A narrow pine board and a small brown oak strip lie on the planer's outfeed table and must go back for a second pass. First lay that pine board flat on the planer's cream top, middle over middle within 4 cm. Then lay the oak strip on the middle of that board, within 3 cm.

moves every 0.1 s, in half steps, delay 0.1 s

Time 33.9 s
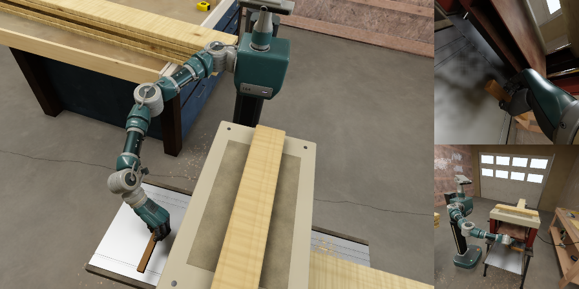C549 R466731349496595470596495471017t515529624i521560626m504561626r488560621l472557609e452671447

Ri499486494m500492496r500499500
hold
hold
R504496502
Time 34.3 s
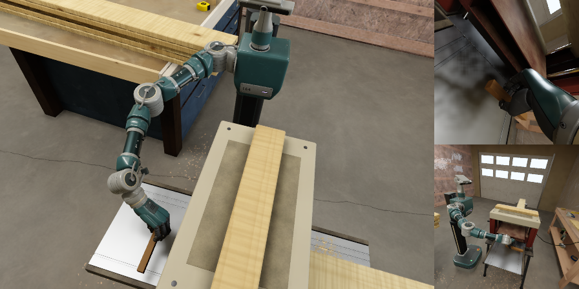C549 R466731349496595470596495471016t515529624i522560625m504561625r488559621l472557609e452671447

hold
hold
R503498500
hold
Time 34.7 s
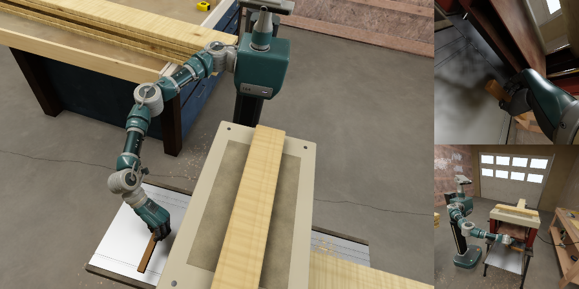C549 R466731349496595470596495471016t515529624i522560625m504561625r488559621l472557609e452671447

R504498502
R502496503
R497482507
R494462509
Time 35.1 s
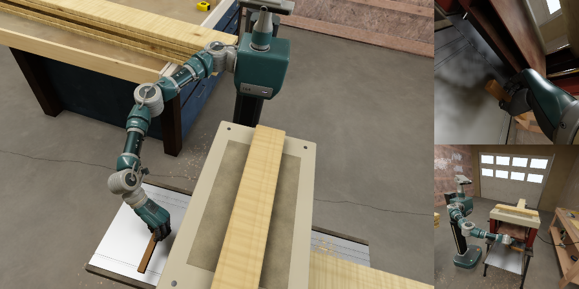C549 R466731348496595470596495471016t515529624i522560625m504561625r488559621l472557609e452671446

R489432513
R486406515
R490388517t500516495i499490496m501494497
R495380518498500501500t500517494i499489496
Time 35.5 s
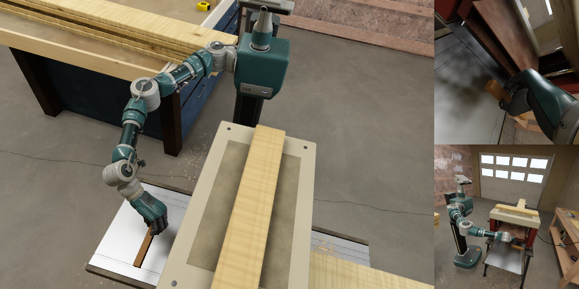C549 R463720350496595470596495471016t515529624i522560625m504561625r488559621l472557609e448665449

R503378515t500520494i499488496m501493497
R511376512498500501500t501523493i499487496
R521378509t501524492i499486495
R527380508498500501500e510440500
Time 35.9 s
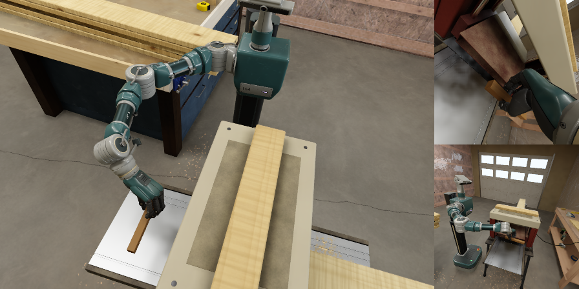C549 R463696353496595469596495471017t515528624i522560625m505561625r488559621l472557609e445654453

R536382506m500492496e515442494
R544382503498500501500e522448489
R554386501498500501500e527450486
R560392499e534448486
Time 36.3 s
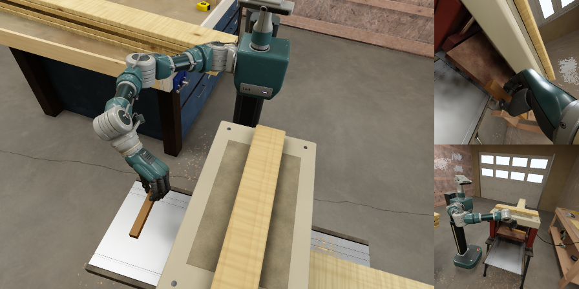C549 R469672354495595468596495471016t515529624i522560625m505561625r488559621l472557609e448643453

R568396499497500500500
R575402499
R585410496498500501500
R593420493497500502500
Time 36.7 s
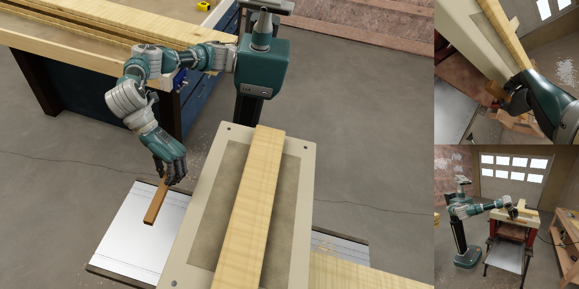C549 R482651353496594467596494472016t515529624i522560625m505561625r488559621l472557609e454632450

R604432491
R609444491
R615458490
R620472489497500500500
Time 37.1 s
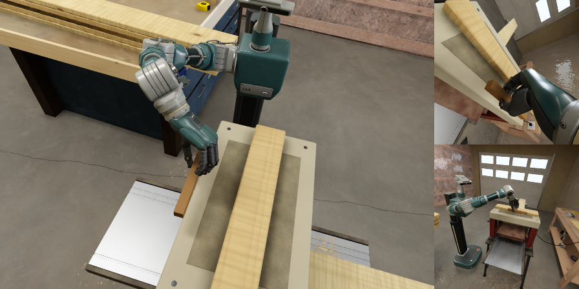C549 R502637351495594466596495472016t515529624i522560625m505561625r488559621l472557609e465624445

R621490488
R620506489
R608528490498500501500t501516495i499490496m500494497
R591542490r500500501
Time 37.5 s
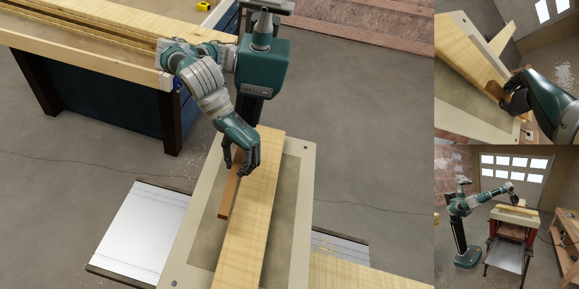C549 R525634348495594465596495472016t515529624i522560625m505561625r488559621l472557609e477620439

R558546496
R529538499i499490497
R508522501t501518495r500498499
Rt501517495
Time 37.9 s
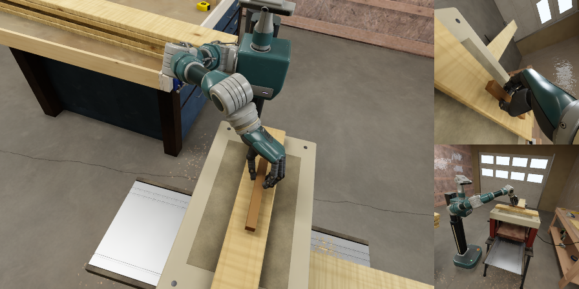C549 R538643346494593465596495472017t515528624i522560625m504561625r488559622l472557609e481622436

R504500502
R505500504
hold
hold
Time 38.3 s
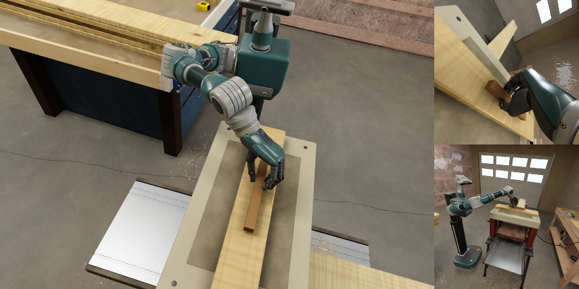C549 R538644346494593465596495472017t515528624i521560625m504561625r488559621l472557609e480623436

R502500503
R503506505
R503510505
R505512507
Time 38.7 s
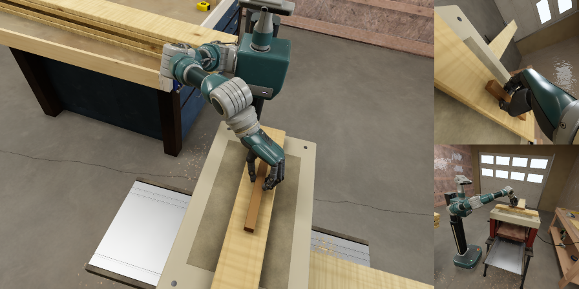C549 R538645347494593465596495472017t515528624i521560625m504561625r488559621l472557609e480623436

R505510504
R505510504r500500501
R504512502
R504500502t501520494i499488496m500493497
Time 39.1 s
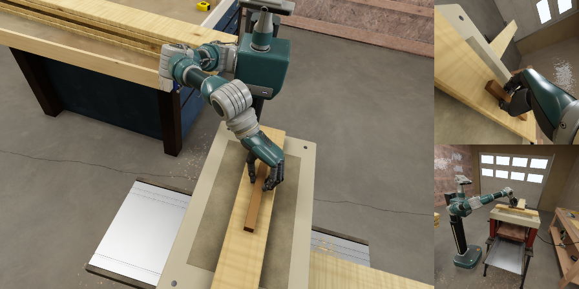C549 R539646347495593464596494472017t515528624i521560625m504561625r488558621l472557609e479624437

R503498500r500499500
hold
hold
Ri499488495
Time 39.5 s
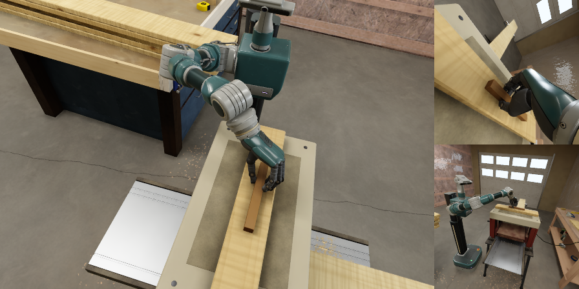C549 R539646347494593464596495472017t515528624i521560626m504560625r487558622l472557609e479624436

R502500503
Rt500513496i500492497m500496498
R502502503t500503500i500498500m500499500
Rt500499500i500501500m500501500r500501500l500501500
Rt500499500i500502500m500502500r500502500l500502500
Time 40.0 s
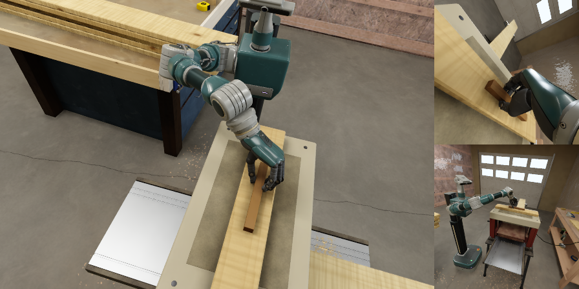C549 R539646347494593464596495472018t515527624i521560625m504561625r487558621l472557609e479624437

Rt500499500i500502500m500502500r500503500l500503500
Rt500498500i500503500m500503500r500504500l500503500
R504498502t500494500i500510500m500507500r500508500l500507500
R504486502t500493500i500515500m500509500r500510500l499514500
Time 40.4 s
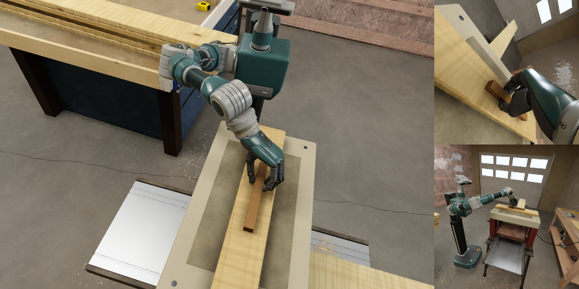C549 R538646347494593464596495472022t515525625i521562625m504563625r487561621l473560609e479624437

R503468505t500495500i501515500m500508500r500510500l500512500
R501442509t500499500i500505500l500509500
R499426520m500503500r500504500l500505500
R498414536t500495500i500503500m500507500r500508500l500508500
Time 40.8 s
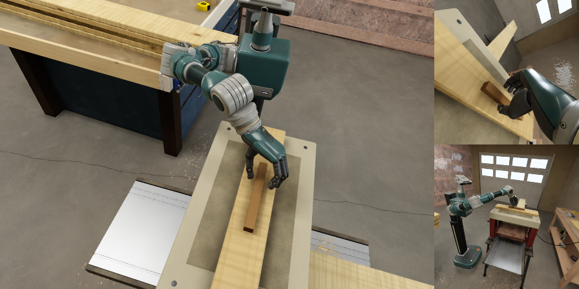C549 R538641347494593465596495472040t515519625i521577625m504573625r487572621l472573609e481621437

R495414552t500489500i500509500m500512500r500513500l500513500
R491422563t500486500i500513500m500514500r500514500l501512500
R492442565r500510500
R494464553
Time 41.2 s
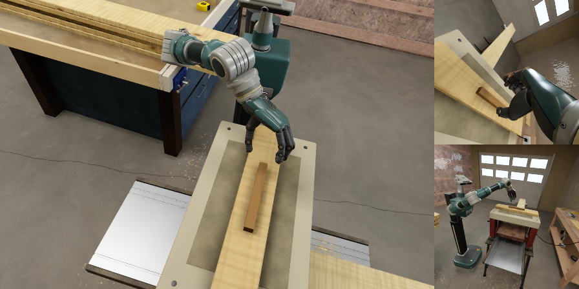C549 R537624356495593464596495472059t515510625i521584626m504584625r487585622l472587609e480614442

R498480536l499502499
R501492519
hold
hold
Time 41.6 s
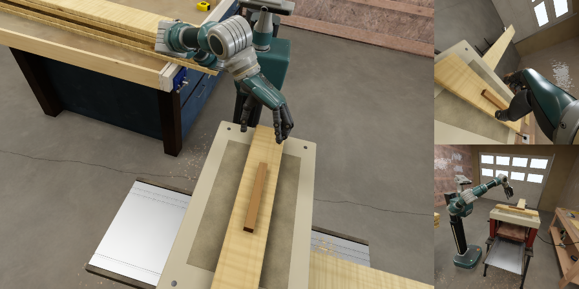C549 R536619364495593464596495472069t515505625i521589625m504589625r487590622l473588609e476611447

R503498500500502500500
hold
hold
hold
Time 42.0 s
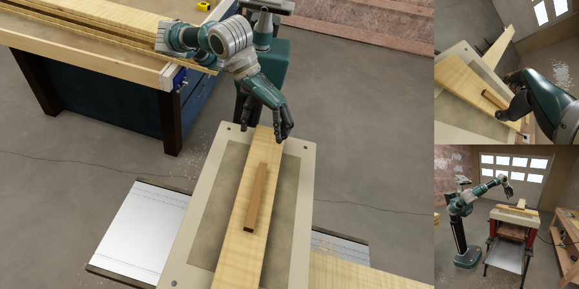C549 R536619364494593465596495471069t515505625i521589625m504589625r487590622l473588610e476611447

hold
hold
hold
hold
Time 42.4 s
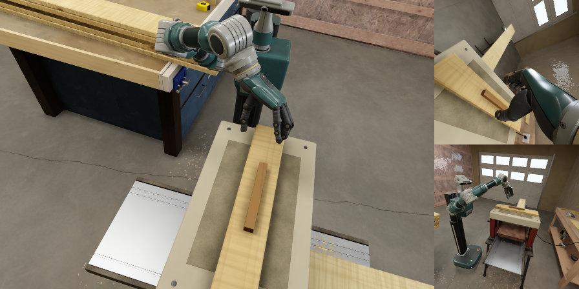C549 R536619364494593465596495471069t515505625i521589625m504589625r487590622l473588610e476611447

hold
hold
hold
hold
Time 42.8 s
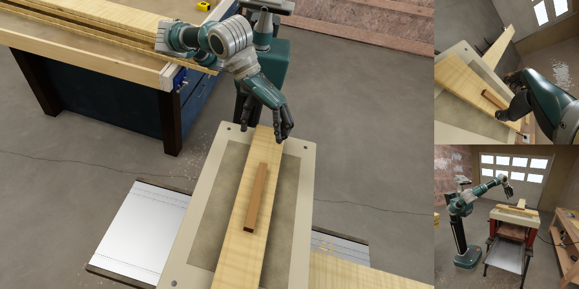C549 R536619364494593465596495471069t515505625i521589625m504589625r487590622l473588610e476611447

done
